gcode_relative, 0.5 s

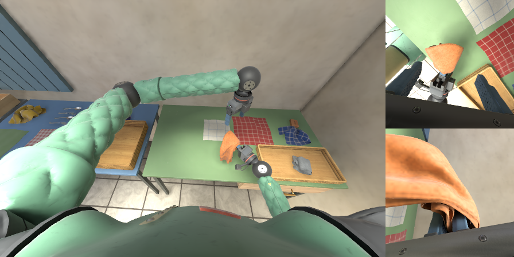R 535 -228 1029, 83 56 -3, -14 26 96, 8. L 562 -210 1195, -3 -2 -100, 56 -83 0, 90. Base. Head 0 52. Camera 135 -4 1667, 61 0 -79, 0 -100 0

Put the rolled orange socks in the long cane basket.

T1 G91 G1 X0.1 Y0.4 Z0.6 A33.8 B21.1 C5.0 S6.5
